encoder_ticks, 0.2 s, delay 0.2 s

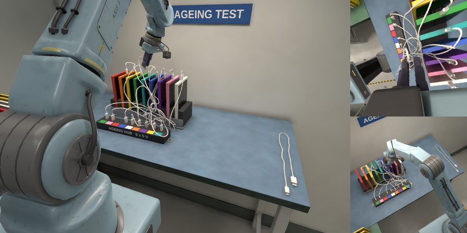R joints -7 41 5 76 2 73 -104, 644 184 1098, -2 39 -92, 99 -8 -6, 10. Torso joints 593. Camera -77 -248 1271, 82 34 -45, 38 -92 0
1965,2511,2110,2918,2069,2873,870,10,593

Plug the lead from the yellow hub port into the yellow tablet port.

1942,2620,2152,2716,2079,2932,864,0,593
